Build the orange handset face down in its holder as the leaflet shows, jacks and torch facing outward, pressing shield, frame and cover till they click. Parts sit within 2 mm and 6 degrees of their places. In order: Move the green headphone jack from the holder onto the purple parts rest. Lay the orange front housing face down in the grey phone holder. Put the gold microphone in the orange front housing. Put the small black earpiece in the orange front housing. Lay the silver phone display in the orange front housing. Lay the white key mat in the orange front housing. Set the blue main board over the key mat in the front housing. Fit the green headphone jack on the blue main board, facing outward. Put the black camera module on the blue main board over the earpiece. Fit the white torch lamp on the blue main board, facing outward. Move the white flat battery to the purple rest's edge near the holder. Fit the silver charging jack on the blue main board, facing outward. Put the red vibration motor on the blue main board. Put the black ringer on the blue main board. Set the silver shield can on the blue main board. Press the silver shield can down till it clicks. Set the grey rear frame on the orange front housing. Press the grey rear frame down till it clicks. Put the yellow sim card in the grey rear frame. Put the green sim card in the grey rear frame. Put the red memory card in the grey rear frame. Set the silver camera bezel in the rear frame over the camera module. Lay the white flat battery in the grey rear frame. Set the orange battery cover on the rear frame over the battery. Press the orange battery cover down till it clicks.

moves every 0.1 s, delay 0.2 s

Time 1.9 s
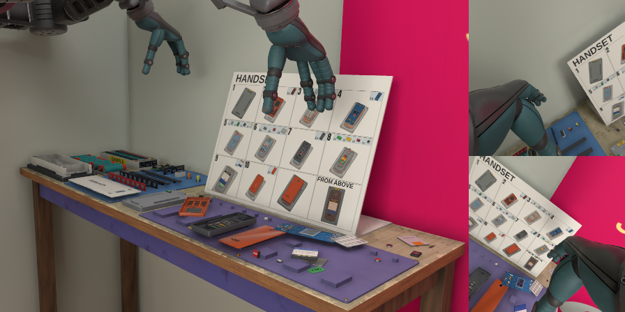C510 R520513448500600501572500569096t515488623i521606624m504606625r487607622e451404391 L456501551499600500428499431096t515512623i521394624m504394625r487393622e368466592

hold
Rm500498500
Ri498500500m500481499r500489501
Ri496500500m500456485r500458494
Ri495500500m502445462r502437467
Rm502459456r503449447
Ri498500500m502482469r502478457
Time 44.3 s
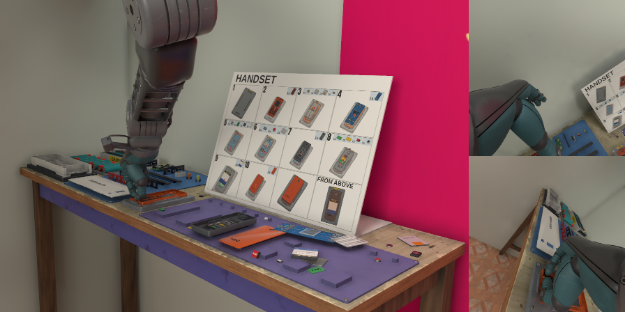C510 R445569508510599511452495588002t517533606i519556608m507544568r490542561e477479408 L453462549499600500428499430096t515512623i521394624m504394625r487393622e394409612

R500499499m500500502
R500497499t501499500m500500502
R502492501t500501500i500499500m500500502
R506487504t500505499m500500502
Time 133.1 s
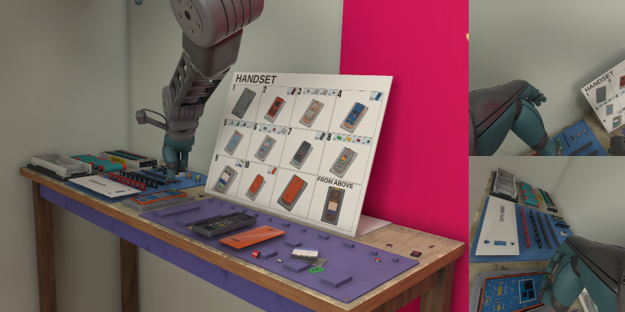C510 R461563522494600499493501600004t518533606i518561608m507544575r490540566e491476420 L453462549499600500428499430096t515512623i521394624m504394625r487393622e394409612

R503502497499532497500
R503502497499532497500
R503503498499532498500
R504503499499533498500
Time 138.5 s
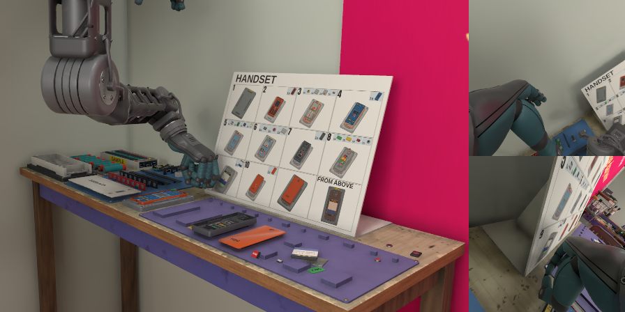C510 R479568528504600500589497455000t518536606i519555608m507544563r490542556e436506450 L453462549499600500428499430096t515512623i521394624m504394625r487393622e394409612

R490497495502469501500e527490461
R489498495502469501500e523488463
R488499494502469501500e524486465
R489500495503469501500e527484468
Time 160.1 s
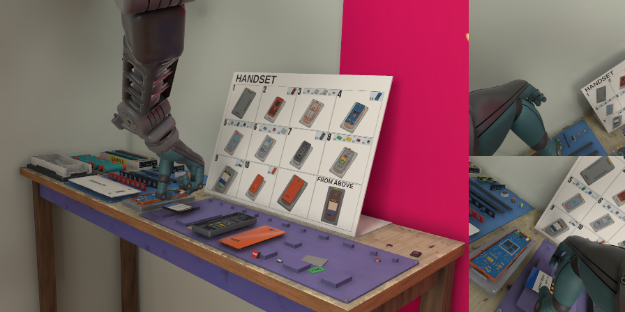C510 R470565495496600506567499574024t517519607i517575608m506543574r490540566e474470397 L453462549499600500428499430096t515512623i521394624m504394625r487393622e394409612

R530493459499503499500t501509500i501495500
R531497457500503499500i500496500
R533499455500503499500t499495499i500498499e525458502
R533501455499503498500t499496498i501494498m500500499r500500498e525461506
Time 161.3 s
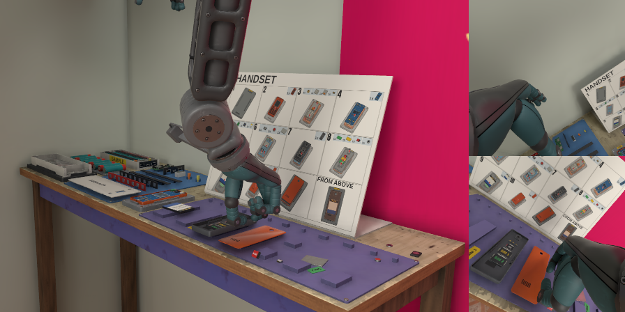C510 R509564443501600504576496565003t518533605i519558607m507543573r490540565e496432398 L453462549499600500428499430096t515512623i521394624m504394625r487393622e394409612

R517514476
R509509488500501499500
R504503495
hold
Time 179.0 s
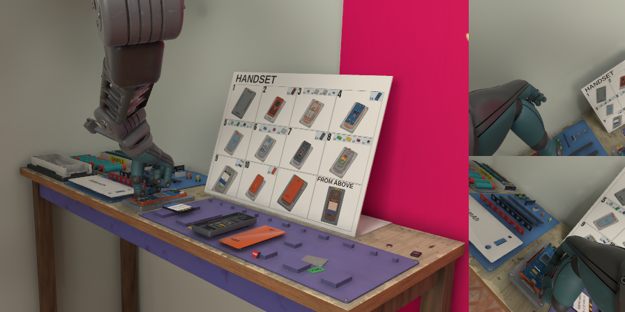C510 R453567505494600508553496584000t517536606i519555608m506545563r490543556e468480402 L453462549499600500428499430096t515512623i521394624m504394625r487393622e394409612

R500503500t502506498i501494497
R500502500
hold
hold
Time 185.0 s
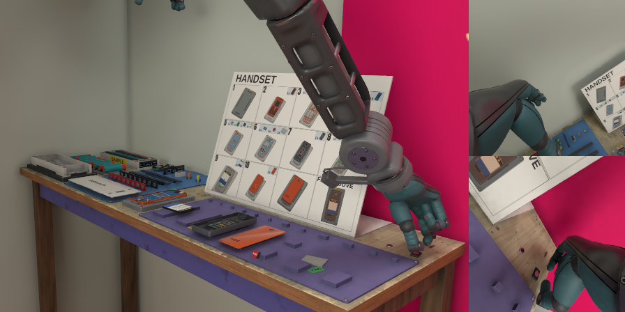C510 R577570442534591475564497577010t517529606i518565608m506544574r490540566e496457407 L453462549499600500428499430096t515512623i521394624m504394625r487393622e394409612

R495505503510506511500
R495506504510505511500
R497506502507503507500
R498506500
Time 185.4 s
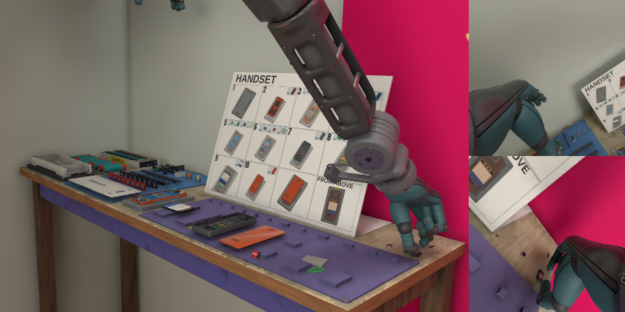C510 R575571443523596483568497573010t517529606i518565608m506544574r490540566e496458408 L453462549499600500428499430096t515512623i521394624m504394625r487393622e394409612

R499504500
hold
hold
hold
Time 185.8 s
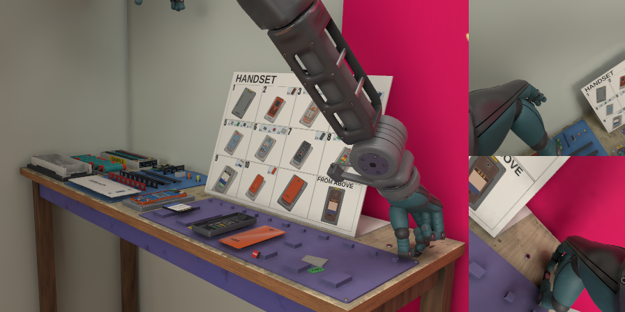C510 R574574444516598488570497571010t517529606i518565608m506544574r490540566e495460409 L453462549499600500428499430096t515512623i521394624m504394625r487393622e394409612

Rt500505500i500495500
hold
Ri500495500
Rt500499499i500498499
Rt501502498i501496497m500500499r500500499
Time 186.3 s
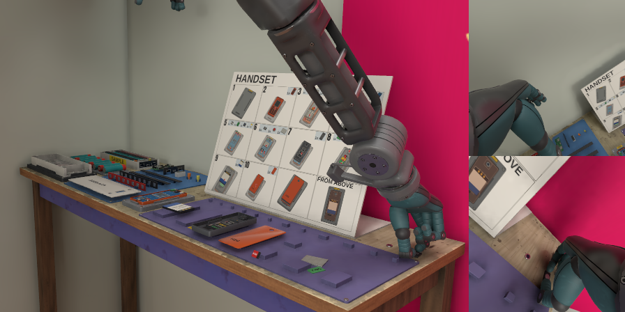C510 R574573444516598488570497571006t517531607i518562609m506544574r490540566e495460409 L453462549499600500428499430096t515512623i521394624m504394625r487393622e394409612

Rt501505497i501494496m500500497r500500497
Ri501495497
Ri501494498m500500497r500500497
R500499500m500500497r500500497
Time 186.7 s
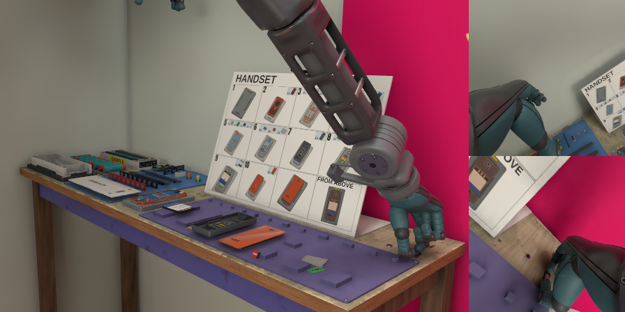C510 R574574444516598488570497571007t518531606i518562608m507544572r490540564e495460409 L453462549499600500428499430096t515512623i521394624m504394625r487393622e394409612

R500496500m500500497
R501492500i501494497m500500497r500500497
R501486500
R501486501m500500497r500501497
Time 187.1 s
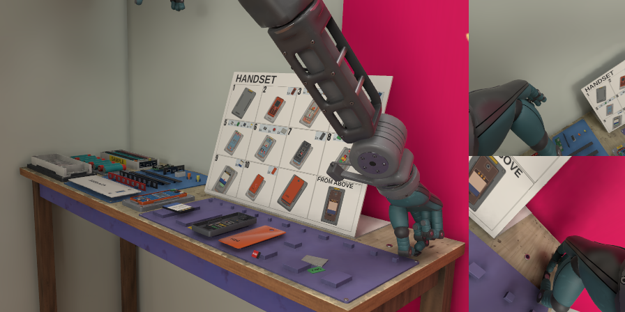C510 R574573444516598488570497571007t518531607i518562609m507544569r490540561e495460408 L453462549499600500428499430096t515512623i521394624m504394625r487393622e394409612

hold
Rm500500497r500501498
hold
Rm500501498r500501499
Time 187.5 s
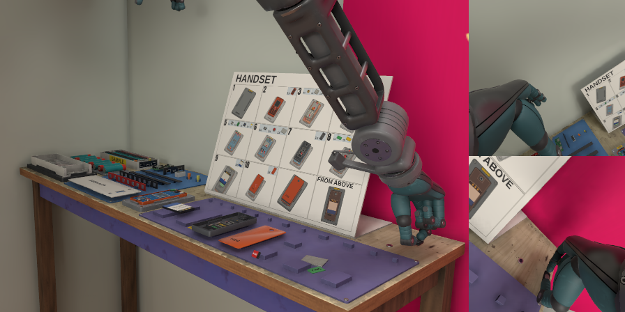C510 R575568444517598488570497571007t518531607i518562608m507544565r490541558e497455407 L453462549499600500428499430096t515512623i521394624m504394625r487393622e394409612

R496499497
R488497493500498501500
R479495489500495501500r499501499
R475493489500494501500
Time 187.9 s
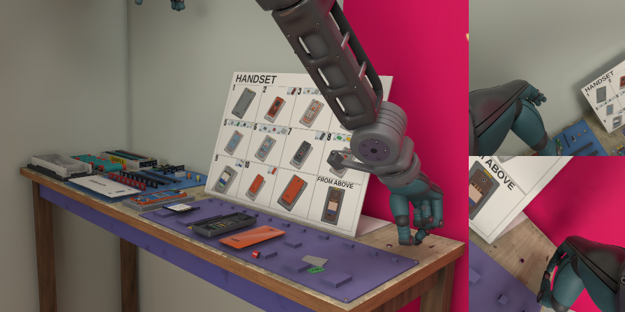C510 R573568443516598488570497571007t518531607i518562608m507545563r490542557e496454406 L453462549499600500428499430096t515512623i521394624m504394625r487393622e394409612

R471494490500493501500
R470494493501492501500
R467495495501491501500
R464495500501490501500
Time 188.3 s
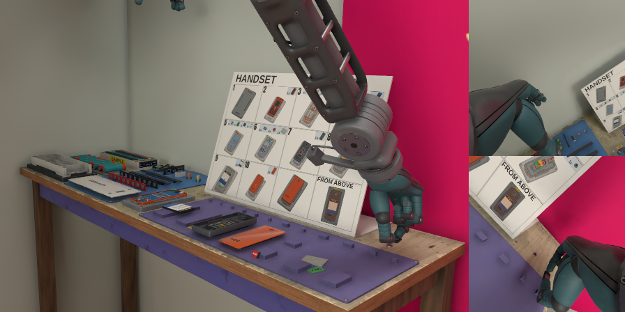C510 R563566439516598490563498578007t518531607i518562608m507545563r489543556e491451398 L453462549499600500428499430096t515512623i521394624m504394625r487393622e394409612

R464495505500489501500
R464496511500488501500
R464497516501488501500
R463497521501487502500
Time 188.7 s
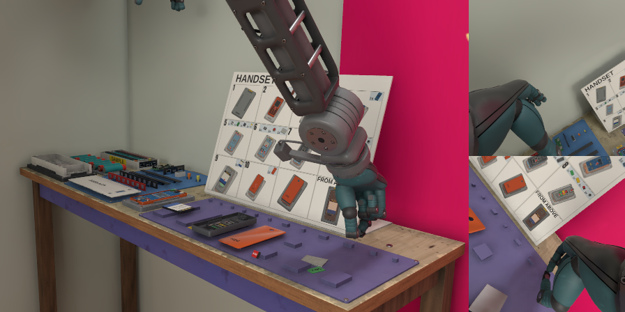C510 R548563440516598493551498586007t518531607i518562608m507545563r489543556e483448391 L453462549499600500428499430096t515512623i521394624m504394625r487393622e394409612

R464498525501487502500
R465498529501486501500
R464499532501486501500
R463498535501486501500
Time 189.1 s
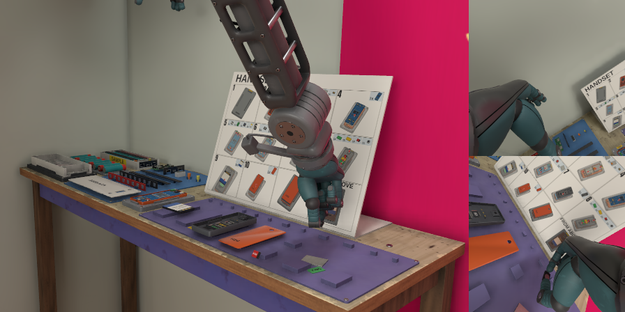C510 R533562449516599497534498594007t518531607i518562608m507545563r489543556e480445388 L453462549499600500428499430096t515512623i521394624m504394625r487393622e394409612

R464498537501485500500
R461499538501484500500
R462499536501485500500
R467499531501487500500
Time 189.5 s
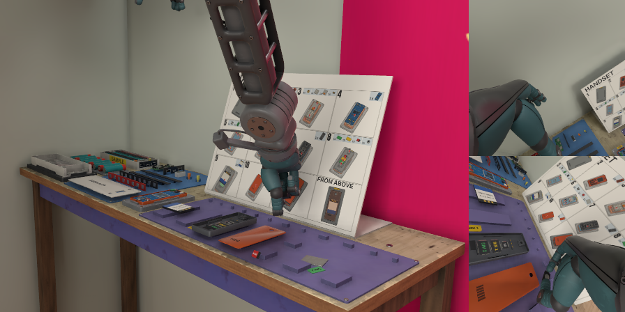C510 R517562464516599501513497599007t518531607i518562608m507545563r489543556e483443389 L453462549499600500428499430096t515512623i521394624m504394625r487393622e394409612

R471500526501489501500
R472500525501489501500
R471500524501489500500
R469500524501488499500e511506512
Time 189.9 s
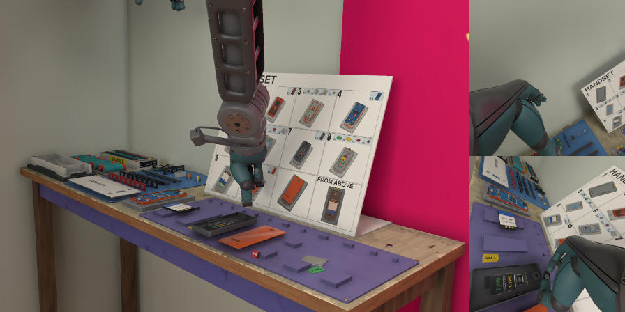C510 R503561476515599505495496600007t518531607i518562608m507545563r489543556e489444394 L453462549499600500428499430096t515512623i521394624m504394625r487393622e394409612

R467501524500487499500e510508512
R459501529501485500500t499505497e508515514
R451502533501482499500e508520517
R444503534501480499500
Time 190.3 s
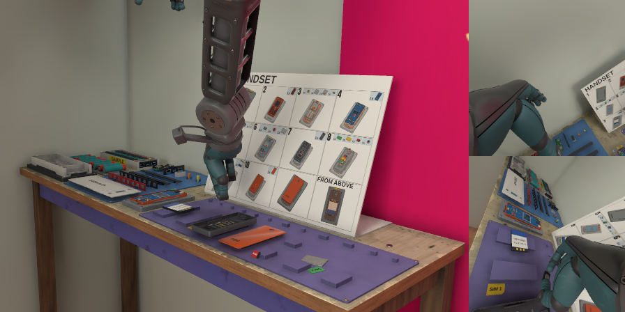C510 R488561488515598509475495597007t518531607i518562608m507545563r489543556e495448401 L453462549499600500428499430096t515512623i521394624m504394625r487393622e394409612

R443504534501480498500
R442506532501480498500
R442508530501481498500
R453509525501484498500
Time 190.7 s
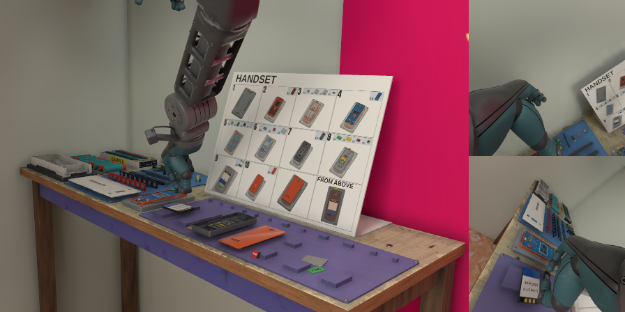C510 R467563500515598514452495588007t517531607i518562608m507545563r489543556e497456408 L453462549499600500428499430096t515512623i521394624m504394625r487393622e394409612

R465510518501488498500
R482507509500493499500
R493502503
hold
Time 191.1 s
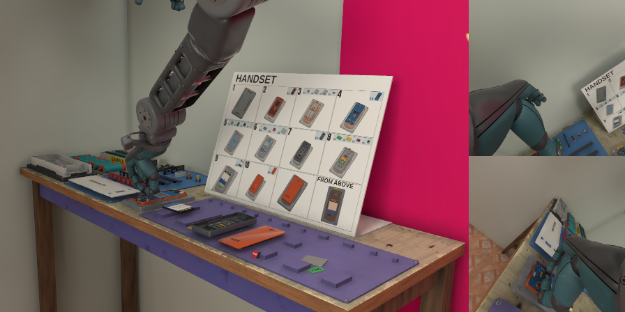C510 R449567509515597518434496575007t517531607i518562608m507545563r489543556e498468420 L453462549499600500429499430096t515512623i521394624m504394625r487393622e394409612

hold
R500503501499500502500
R500506501497501503500
R501506501
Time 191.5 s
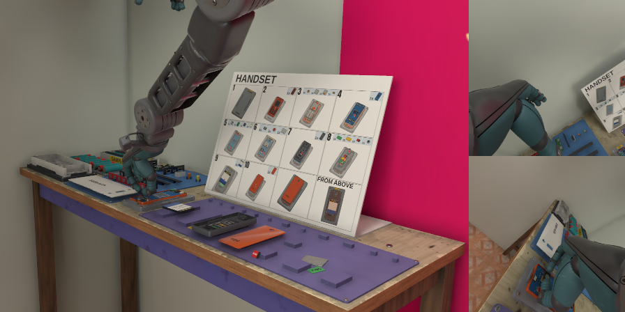C510 R448567509514597518434496575007t517531607i518562608m507545563r489543556e498469421 L453462549499600500428499430096t515512623i521394624m504394625r487393622e394409612

R500503500
hold
hold
hold
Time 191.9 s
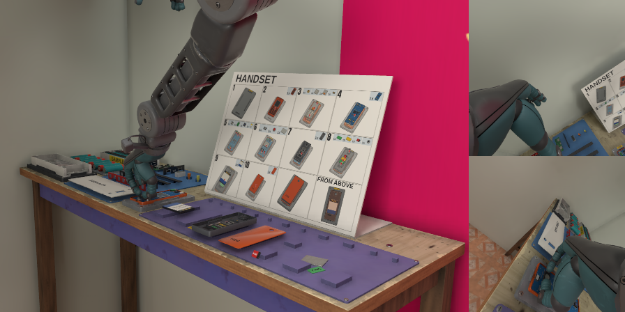C510 R448569509512598515434496575007t517531607i518562608m507545563r489543556e499469424 L453462549499600500428499430096t515512623i521394624m504394625r487393622e394409612

Rt500503499i501497499
Rt501500500i500499500
Rt500498500i500502500
Rt500497501
Rt500498500i500503500m500500501
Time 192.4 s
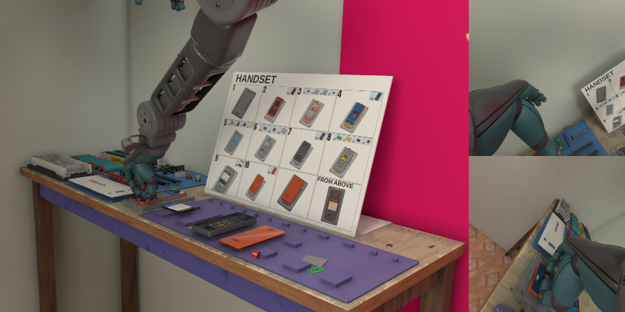C510 R448569509512598515435496575007t518531607i518562609m507545563r489543556e499469424 L453462549499600500428499430096t515512623i521394624m504394625r487393622e394409612

Rm500499505r500498505
R500499500t500501499i500501499m500500506r501497506
R500497500m500500506r501497507
R502492502m500500506r501499506
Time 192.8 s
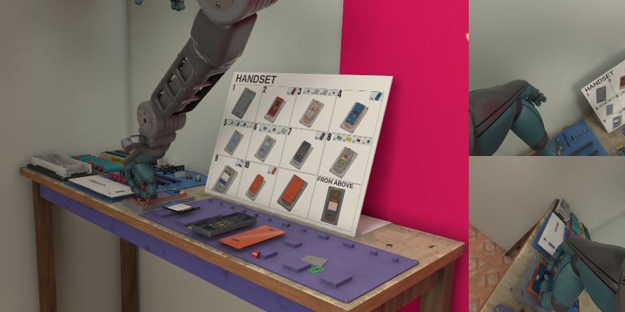C510 R448569509512598515435496575010t517529607i518565609m507544566r489542558e499469424 L453462549499600500428499430096t515512623i521394624m504394625r487393622e394409612

R505487504m500499505r500500504
R506487505
R503493503
R500498501
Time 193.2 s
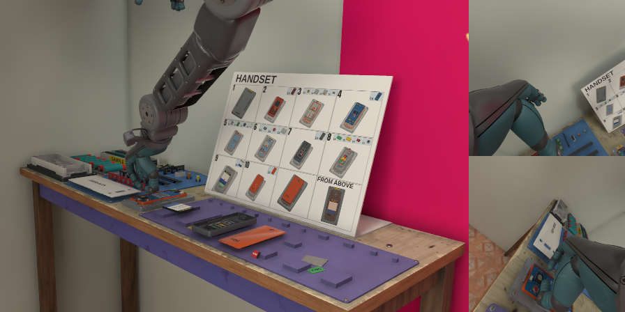C510 R450565510512598515435496575010t517530606i518565608m507544573r490540565e500467423 L453462549499600500428499430096t515512623i521394624m504394625r487393622e394409612

hold
hold
R512495488501498499500t499492501i499508500
R525490476502497499500
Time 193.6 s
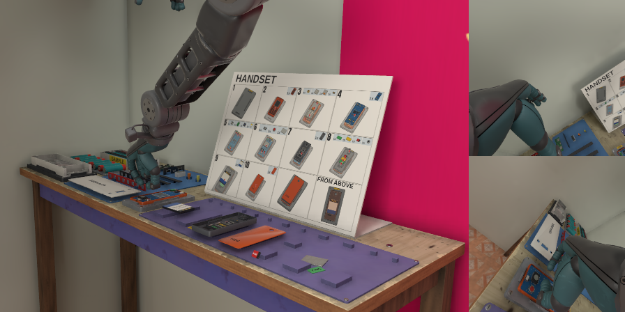C510 R450564511512598515434496575009t517530606i518565608m507543574r490540565e501466424 L453462549499600500428499430096t515512623i521394624m504394625r487393622e394409612

R537490464503496499500i499506500
R539493462503495499500t500497500
R537496464503495499500t500499499
R533498468503496499500
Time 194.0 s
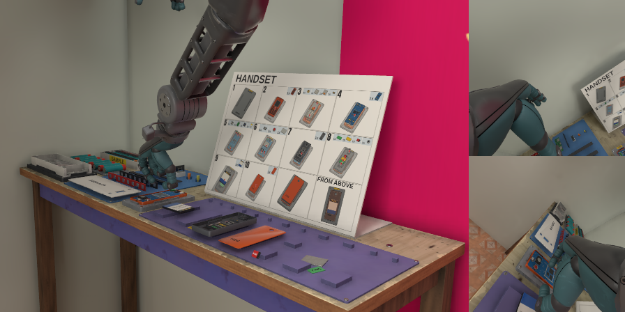C510 R461561500512597519431495572021t517522607i517572608m507543574r490540565e504456418 L453462549499600500428499430096t515512623i521394624m504394625r487393622e394409612

R531500470502497499500
R531501469502496498500e503477496
R532501468502496498500e495484486
R533502464502496499500e489489479
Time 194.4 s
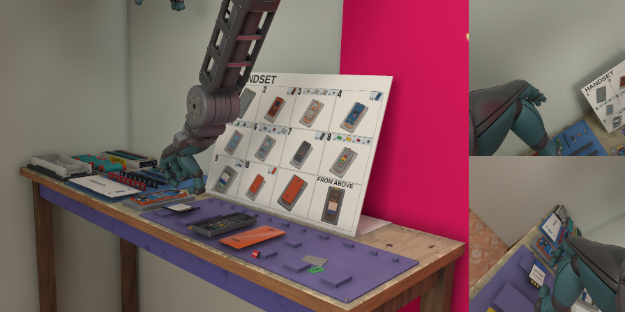C510 R475560487513596524427493568021t517521606i517572608m507543574r490540565e508441417 L453462549499600500428499430096t515512623i521394624m504394625r487393622e394409612

R536502461502495499500e486492477
R540503458502495498500e485496479
R541504458503495498500e488497484
R541505458503495498500e492501491
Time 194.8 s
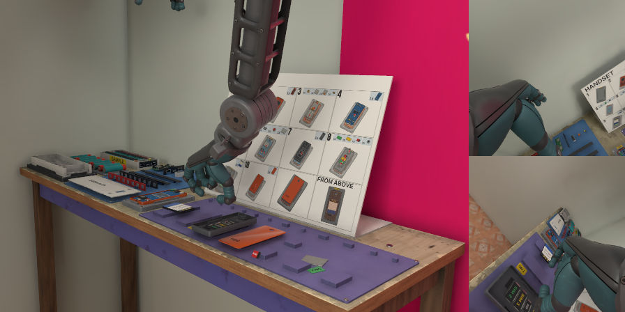C510 R490560473513595529422492562021t517521606i517572608m507543574r490540565e505436409 L453462549499600500428499430096t515512623i521394624m504394625r487393622e394409612

R542505459503495498500e494505495
R542506458503495497500
R541507458503495497500
R542508461503495497500
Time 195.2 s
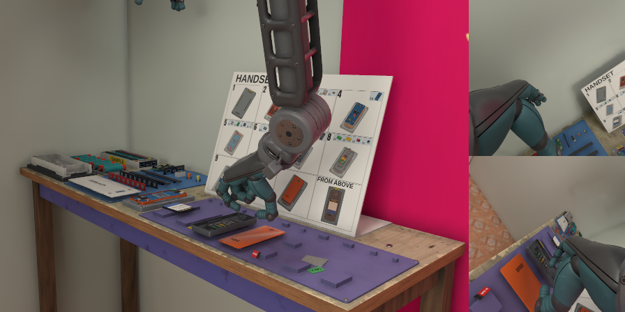C510 R509563453514593535417491555021t517521606i517572608m507543574r490540565e501437404 L453462549499600500428499430096t515512623i521394624m504394625r487393622e394409612

R541511461503495497500
R535513465502496498500
R527514473502497498500
R517510484
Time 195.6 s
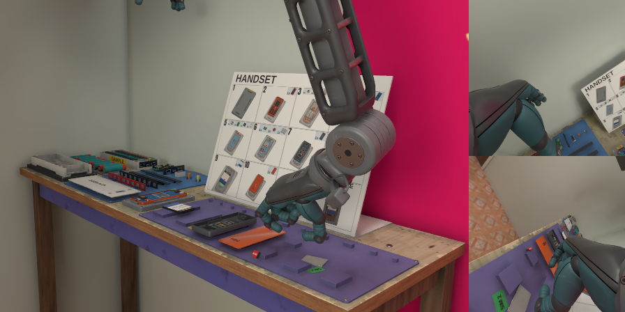C510 R524566439514591540414492550021t517521606i517572608m507543574r490540565e503442408 L453462549499600500428499430096t515512623i521394624m504394625r487393622e394409612

R507505493
hold
hold
R500501500499500499500
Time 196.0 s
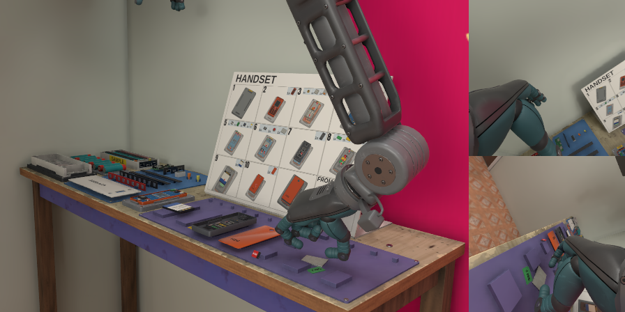C510 R530569433514590541413492548021t517521606i517572608m507543574r490540565e504450414 L453462549499600500428499430096t515512623i521394624m504394625r487393622e394409612

R500506501498500497500
R501510501496499495500
R500510502
R500507501
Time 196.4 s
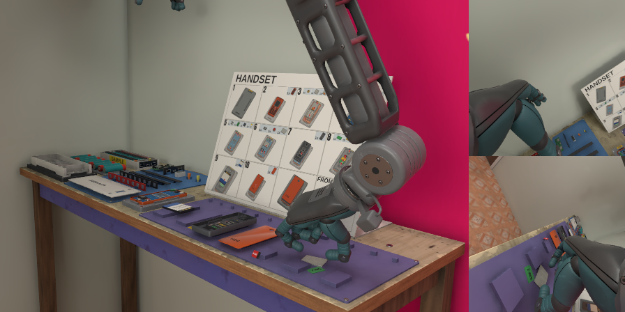C510 R530571434517590539412495548021t517521606i517572608m507543574r490540565e504450414 L453462549499600500428499430096t515512623i521394624m504394625r487393622e394409612

hold
hold
Rt501505501i501495501
hold
hold
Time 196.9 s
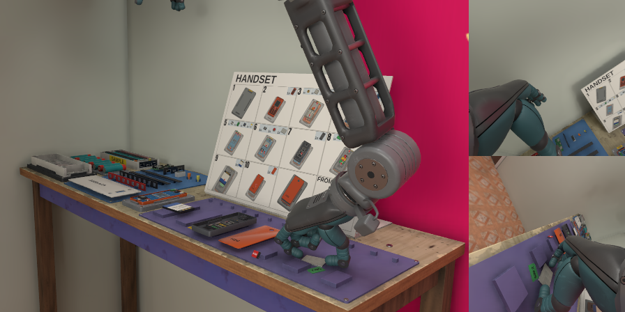C510 R530573434518591538412498547021t517521606i517572607m507543574r490540565e504451415 L453462549499600500428499430096t515512623i521394624m504394625r487393622e394409612

Ri500495500
Rt500499499i500497499
Rt500502498i501495498m500500498r500501498
Rt500504498i501494497m500500497r500500497
Ri501495498m500500497r500500497
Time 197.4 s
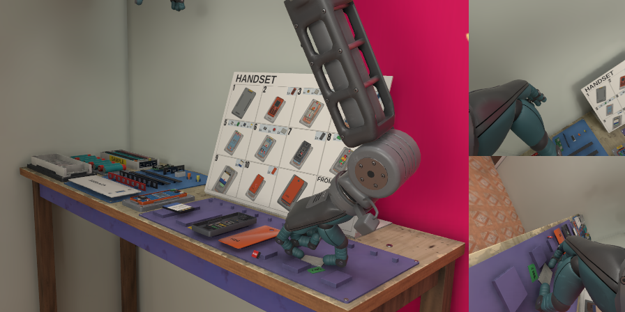C510 R530573434518591538412498547018t517524607i517570608m507543574r490540565e504451415 L453462549499600500428499430096t515512623i521394624m504394625r487393622e394409612

Ri501494499m500500497r500500497
R500499499m500500497r500500497
R500496499m500500497
R501490499t501505499i501494498m500500497r500501497
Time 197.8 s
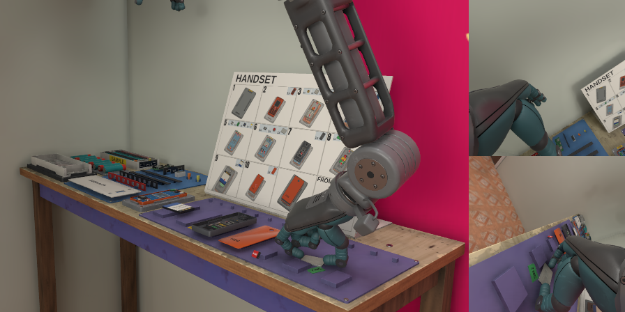C510 R530573434518591538412498547018t517524606i517570607m507544570r490540562e504451415 L453462549499600500428499430096t515512623i521394624m504394625r487393622e394409612

R501485500t501503499i501496498m500500497
R500489500t500502500i500497499
Rm500501499r500501500
R499500501500500500500t500502499m500500501r500500501
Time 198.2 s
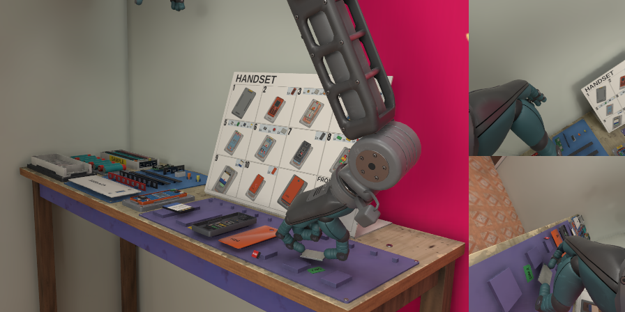C510 R531570434518591538412498547018t517524606i517570608m507544566r490541558e504447412 L453462549499600500428499430096t515512623i521394624m504394625r487393622e394409612

hold
hold
R490494511500502500500
R478488525500503500500
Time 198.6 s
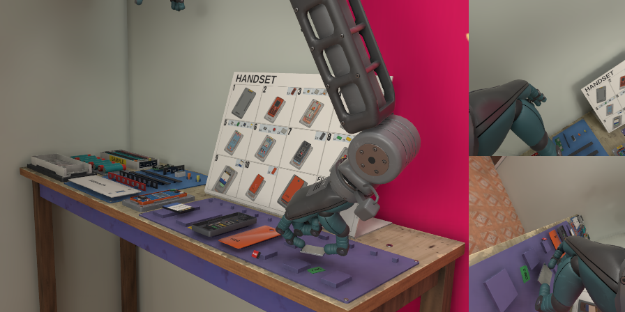C510 R530568434519591538412499547018t517524607i517570608m507544566r490542559e504446411 L453462549499600500428499430096t515512623i521394624m504394625r487393622e394409612

R469487536500504500500
R466490541500505501500m500500501r500500501
R463492543500505501500
R462494543500505501500
